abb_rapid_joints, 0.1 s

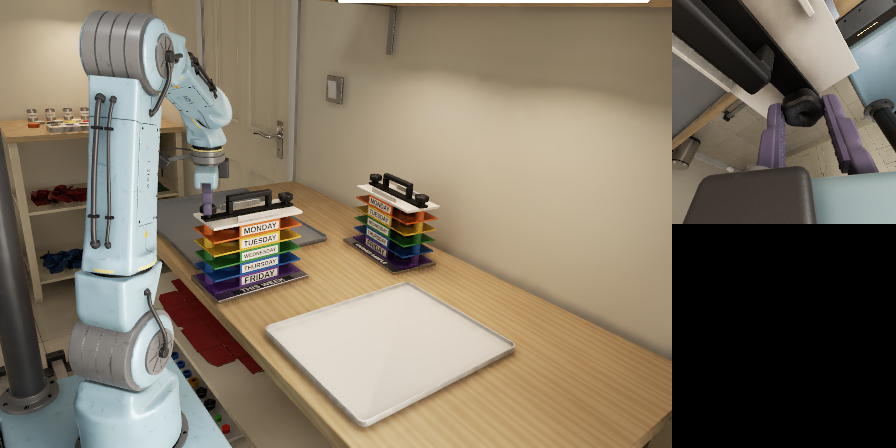R joints -39 6 10 112 -21 73 55, 314 285 192, -1 0 -100, -44 -90 0, 31. Torso joints 470. Base. Camera -80 -673 546, 57 74 -36, 81 -59 6
MoveAbsJ [-39.2,5.6,9.7,112.3,-21.0,73.3,54.5], vmax, fine, tool0;
g_MoveTo 31.1;
Set_torso [469.5];
Set_base [0.0,0.0,0.0];

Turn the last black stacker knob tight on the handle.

MoveAbsJ [-40.3,5.8,7.6,112.1,-21.4,73.7,79.6], vmax, fine, tool0;
g_MoveTo 1.2;
Set_base [0.0,0.1,0.0];
